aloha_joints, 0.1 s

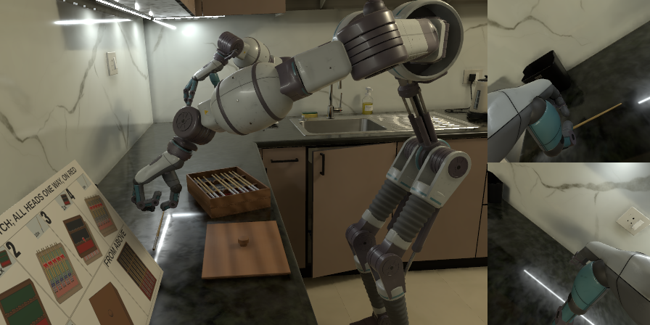R joints 74 65 -40 121 -124 82 -135, 676 -331 1067, 0 0 -100, 100 0 0, 119, tips 21 -14 152, 30 130 154, 6 130 154. L joints 116 49 -116 83 66 -39 49, 874 339 873, -2 1 -100, -100 3 2, 2, tips 24 -42 133, 27 -75 135, 9 -54 93. Torso joints 471. Base. Camera 814 1361 1284, -16 -95 -28, -98 18 -4
[2.027, 0.852, -2.016, 1.441, 1.152, -0.673, 0.852, 0.02, 0.024, -0.042, 0.133, 0.027, -0.075, 0.135, 0.009, -0.054, 0.093, 1.287, 1.142, -0.698, 2.110, -2.165, 1.434, -2.363, 1.00, 0.021, -0.014, 0.152, 0.030, 0.130, 0.154, 0.006, 0.130, 0.154, 0.471, 0.000, 0.000, 0.000]

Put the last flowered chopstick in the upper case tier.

[2.013, 0.893, -2.016, 1.386, 1.252, -0.606, 0.684, 0.02, 0.024, -0.042, 0.133, 0.027, -0.075, 0.135, 0.009, -0.054, 0.093, 1.288, 1.141, -0.699, 2.109, -2.165, 1.435, -2.364, 1.00, 0.021, -0.014, 0.152, 0.030, 0.130, 0.154, 0.006, 0.130, 0.155, 0.471, 0.000, 0.000, 0.000]
